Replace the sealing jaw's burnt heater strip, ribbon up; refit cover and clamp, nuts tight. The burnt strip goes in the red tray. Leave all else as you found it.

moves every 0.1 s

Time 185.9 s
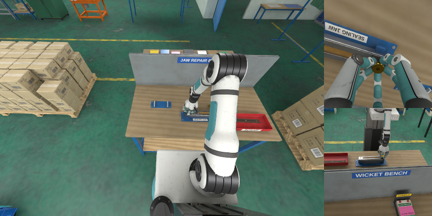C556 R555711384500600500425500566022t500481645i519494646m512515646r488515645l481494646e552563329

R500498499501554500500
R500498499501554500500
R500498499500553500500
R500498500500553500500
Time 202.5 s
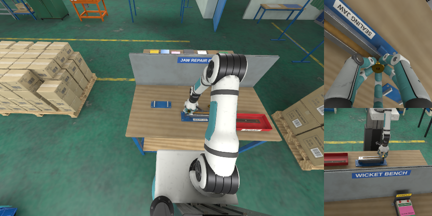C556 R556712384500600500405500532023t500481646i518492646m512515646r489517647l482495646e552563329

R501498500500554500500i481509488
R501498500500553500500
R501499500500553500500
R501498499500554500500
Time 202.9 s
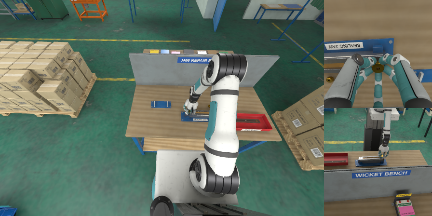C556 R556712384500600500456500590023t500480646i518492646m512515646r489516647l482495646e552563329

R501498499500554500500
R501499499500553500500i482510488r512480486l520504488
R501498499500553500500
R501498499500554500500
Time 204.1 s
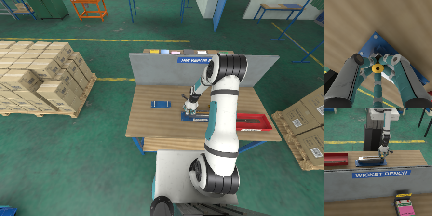C556 R556712384500600500595500468023t500480646i518493645m511515646r488516647l482494646e552563329

R500498500501553500500
R500499500500554500500
R500498500500554500500
R500498500500549500500
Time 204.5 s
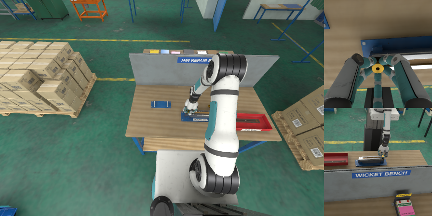C556 R556712384500600500544500410023t500480646i518493646m511515646r488516647l482494646e552563329

R500498500500530500500
hold
hold
Ri483509489m487482487r513481486l518505489
Rt500507497i492504496m494491495r507490495l509503496
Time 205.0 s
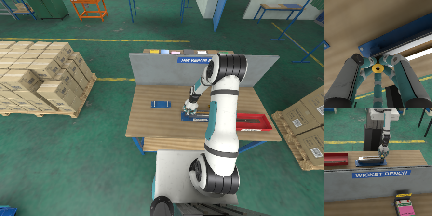C556 R556712384500600500519500402023t500480646i518493646m511515646r488516647l482494646e552563329

R500498500501498500500t500499500i499500500m499500500r500499500l501500500
R500498500501496500500i501500500m500501500r499500500l500499500
R501499500500491500500m500500499r500500499l500499499
R501499499500474500500t500499499i500500499m500500499r500500499l499500499
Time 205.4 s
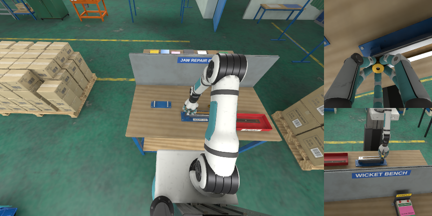C556 R556712384500600500529500404027t500479646i520493646m512518647r486518647l480493646e552563329

R501499499500456500500i501499499m501500499r500500499l499500499
R500499499500448500500t500496500i503499500m503501499r498502499l496499500
R500500499500446500500i503499500m503501499
R501500498500445500500t500498500m501501500r499502500
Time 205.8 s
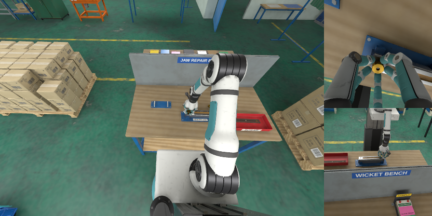C556 R556712384500600500587500450033t500475646i522492646m514519646r485520646l477492646e552563329

R501499498500445500500l499500500
R501499499500446500500i501500500m501502500r500501500
R501499499500446501500t500499501i502500501m501502500
R501499499500446501500
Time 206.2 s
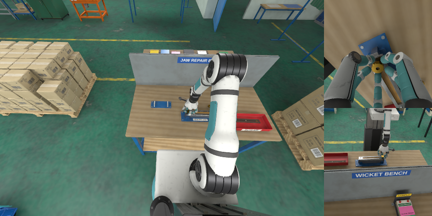C556 R556712384500600500596500527035t500475646i523492646m515520646r485521646l476492646e552563329

R501499499500446500500
R500499499500445500500l499500500
R500499499500445500500
R501499499500446500500i501500500
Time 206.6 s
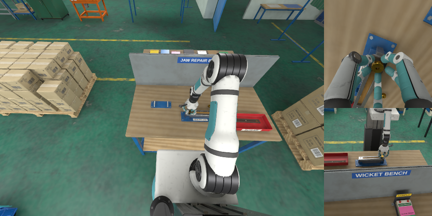C556 R556712384500600500547500588035t500474647i524492646m515521646r485521646l475492646e552563329

R501499499500446500500
R501499499500446500500
R500499499500446500500
R500499499500445500500
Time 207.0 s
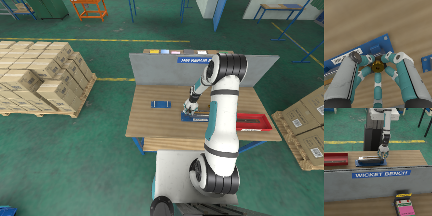C556 R556711384500600500470500595035t500474647i525492646m515521646r485521646l475492646e552563329

R501499499500445500500
R501499499500446500500
R501499499500446500500
R500499499500446500500
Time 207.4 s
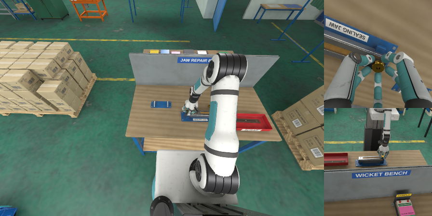C556 R556711384500600500411500545035t500474647i525492646m515521646r485521646l475492646e552563329

R500499499500446500500
R501500499500445500500
R501500499500445500500
R501499499500446500500
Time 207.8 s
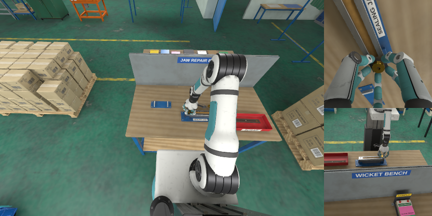C556 R556712384500600500405500467035t500474647i525492646m515521646r485521646l475492646e552563329

R500499499500446501500
R501499499500446501500
R501499499500446500500
R501499499501456500500
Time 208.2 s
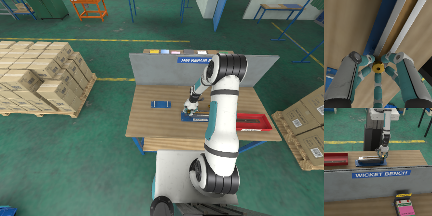C556 R556712384500600500456500410035t500474647i525492646m515521646r485521646l475492646e552563329

R500499499501476500500
hold
hold
hold
R501499499500501500500t500503500i497501500m499498500r502498500l502500500
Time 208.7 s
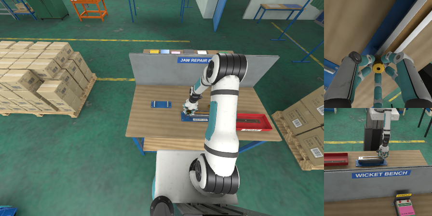C556 R556712384500600500467500405035t500474647i525492646m515521646r485521646l475492646e552563329

R501499499500502500500t500505500i496502500m498497500r503496500l504501500
R501499499500503500500t500505500i496502500
R501499499500504500500t500505500i495502500m497497500r503496500l504501500
R501499499500508500500t500504500i495501500m497496500r500499500l504501500
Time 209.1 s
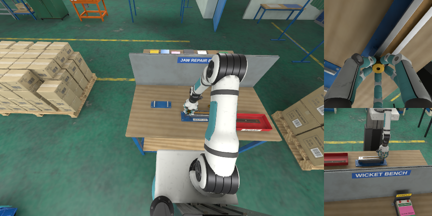C556 R556711384500600500464500407028t500479647i521494647m514519647r487518647l479493646e552563329

R500499499500515500500t500500499i496501500m500501500l504501500
R500500499500530500500t500504498i496501498m497496498r503494497l503501498
R500500499500545500500t500510495i488504493m492489493r509487493l511503494
R501500499500552500500t500514493i483507489m489485490r511483489l514505491
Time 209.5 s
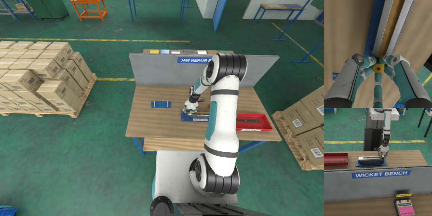C556 R556712384500600500429500430025t500480647i519493647m513517646r488517647l482494646e552563329

R501499499500554500500t500515493i482508489m489485490r512483489l516505491
R500499499500554500500t500516491i481509487m488484488r512481487l517505489
R500499499501554500500t500516491i480509487m488483488r513480486l518505489
R500499499501553500500
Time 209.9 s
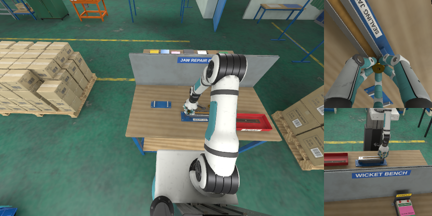C556 R556712384500600500400500501024t500481646i518493646m512517646r489517646l482495645e552563329

R500498499500553500500
R500499500500554501500
R500499500500554501500
R500498500500554500500i481510487r511480487
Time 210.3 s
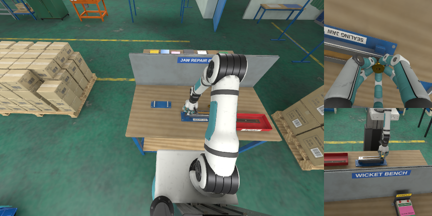C556 R556712384500600500430500571024t500481646i518493646m512516646r489517646l482494645e552563329

R500499500500554500500
R500499500501554500500
R500498500501554500500
R500498501500553500500
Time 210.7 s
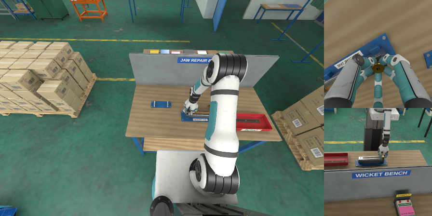C556 R556712384500600500501500600024t500481646i518493646m512517645r489517646l482494645e552563329

R500498501500553500500
R501498501501554500500
R501498500501554500500i481511488m489483489r511479487l518505490
R501498500501554500500
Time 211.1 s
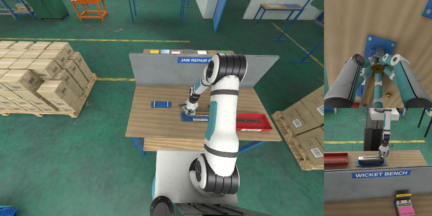C556 R556712384500600500571500570023t500481646i517493646m512516645r489517646l482495645e552563329

R501499501500548500500
R501499500500528500500t500516491i482514487r511478486l518502490
R501498500m486486489r510478486l519500489
R501498500501502500500i483517486m485487489r509477486l520499489
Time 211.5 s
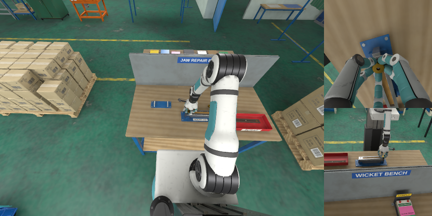C556 R556712384500600499594500533023t500482646i516491646m514514645r489517646l482497645e552563329

hold
Ri483518486m484487489l520497489
R501498500500504500500t500518489i480519484m482484486r513477483l523498487
R501498500500516500500t500519489i479520483m481483485r515476482l525498486
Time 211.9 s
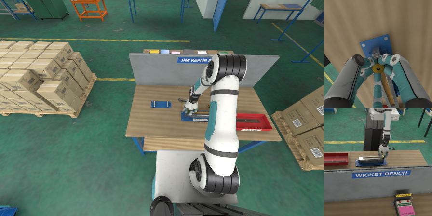C556 R556712384500600500595500530022t500482646i517491646m513515645r488515646l482496645e552563329

R502498500501527500500i478520482m481483484l525498485
R502498500501533500500l525497485
R502498500500534500500i479521482m480483484
R502498500500534500500t500519489m479484484l525496485
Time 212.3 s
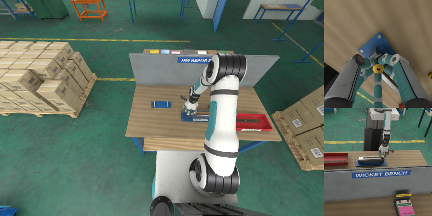C556 R556712384500600500599500488022t500482646i516491646m514514645r489516646l482497645e552563329

R502498500501535500500i479523482l526495485
R502498500501535500500i480524481m477485484r513474482l526493485
R502498500500535500500i480525481m476486484r511473482l526491485
R502498500500535500500i480526481m474487484l527489485
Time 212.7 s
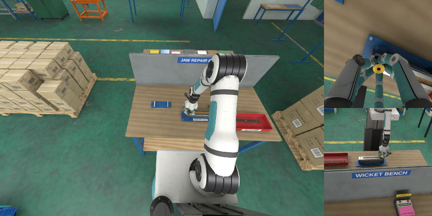C556 R555712384500600500583500444022t500483645i515489645m516513645r492519646l485492644e552563329

R503498499500532500500t500517489i482526482r509470481l522499486
R503498497500524500500i488525487m474485482r507467480l515517488
R500499494500517500500t500515491i487515488m477490485
R500499494500513500500i488515489m477491486r508465479l515519487
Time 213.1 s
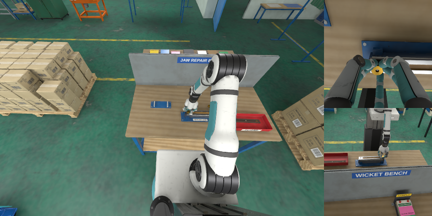C556 R556712384500600500558500419020t500486644i513498643m513510644r491522647l489486642e551563328

R500499494500512500500t500513492m476492486r506464479l516517487
R500499494500512500500i488515490r505463478
R499499493500515501500i489515490m475493486r504462478
R499499493499524501500
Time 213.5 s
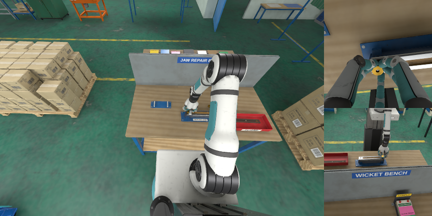C556 R556712385500600501544501410021t500486644i513497644m514509644r493524647l488487643e552563328

R499499493499527500500t501512492i491516491m473495486r502461478l519516485
R498499493499518500500t500514491i480505486m483486486r511469481l516516487
hold
Ri482501488m487484486l516518487
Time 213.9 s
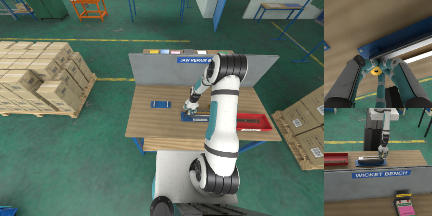C556 R556712384500600501520501402018t500486644i511500642m511510644r496522646l489485642e551563329

Rm485486487r508471483
R499499499500500500500r507471483
hold
hold
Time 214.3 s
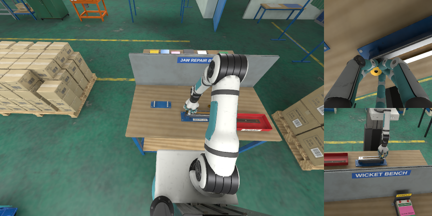C556 R557712385500600501519501402017t500487644i510500642m510510643r497522646l489485642e552563329

Ri484503488r506470483
R500499499500500500500
hold
R499499499i486504489m485487487r505470483l516517487
Ri488504489m484487487l515517487
